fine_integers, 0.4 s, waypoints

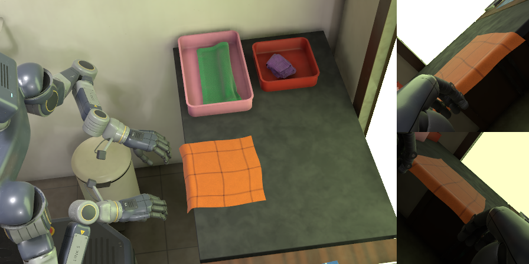R 379 -98 -6, 36 9 -93, 91 21 37, 45, tips 15 17 125, 21 76 125, 4 77 125, -13 77 121, -27 79 109. L 412 94 -6, 36 -10 -93, -89 26 -37, 45, tips 15 -17 125, 21 -76 126, 4 -77 125, -13 -77 122, -28 -79 109. Base. Camera 485 -957 1429, 4 62 -78, 99 -12 -5
37928,-9771,-593,17903,22559,4386,4474,1497,1668,12461,2075,7621,12539,448,7665,12476,-1302,7701,12133,-2735,7935,10915,41171,9417,-587,-17269,23002,-4425,4492,1472,-1667,12484,2086,-7627,12553,402,-7689,12527,-1278,-7697,12174,-2759,-7919,10924,0,0,0

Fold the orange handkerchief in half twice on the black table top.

43838,-8839,613,17084,18588,7865,4446,1485,1645,12459,2071,7616,12541,432,7720,12481,-1300,7705,12130,-2710,7921,10988,44052,13064,476,-16884,18770,-7849,4509,1455,-1671,12486,2100,-7702,12559,406,-7687,12523,-1286,-7720,12150,-2706,-7891,10906,22,-9,0
